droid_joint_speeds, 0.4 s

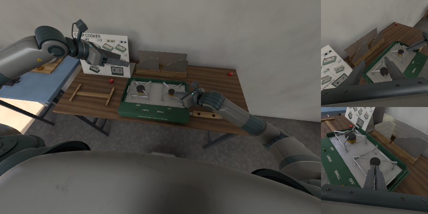R joints 34 38 -58 130 -152 63 29, 545 -36 131, 54 55 -64, 71 -70 0, 5. L joints 53 74 -49 131 -106 52 17, 575 271 324, 59 -50 -64, -64 -77 0, 69. Torso joints 783. Base. Head 8 60. Camera 121 10 691, 49 7 -87, 14 -99 0

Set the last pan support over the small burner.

[0.00, 0.00, 0.00, 0.00, 0.00, 0.01, 0.00, 1.00, 0.01, -0.01, -0.01, -0.04, 0.04, 0.03, -0.06, 0.46, 0.000, 0.000, 0.000, 0.000, 0.00, 0.00]
